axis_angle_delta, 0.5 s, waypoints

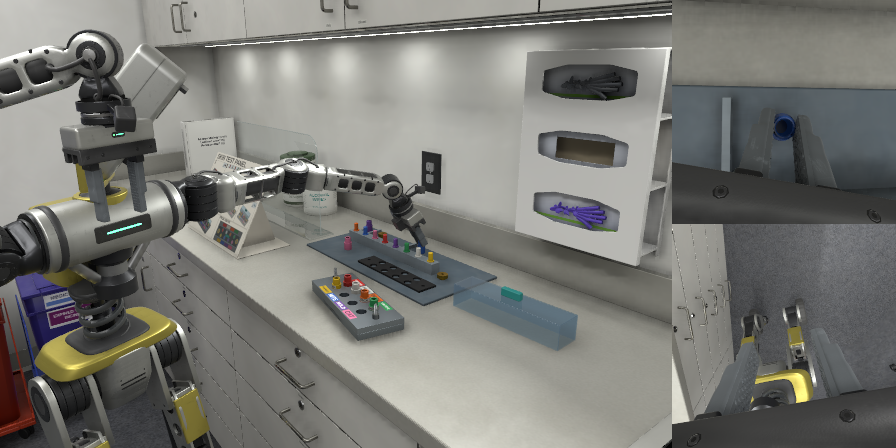R 369 -135 406, 0 0 -100, 0 -100 0, 47. L 289 834 48, 23 43 -87, 88 -48 0, 17. Base. Camera 1080 -510 610, -61 73 -31, 77 63 -4

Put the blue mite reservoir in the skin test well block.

left position: 0.0 0.0 2.3; rotation: 0.29 0.64 0.71 0.1; gripper: 0.0
base: 0.0 0.0 0.0
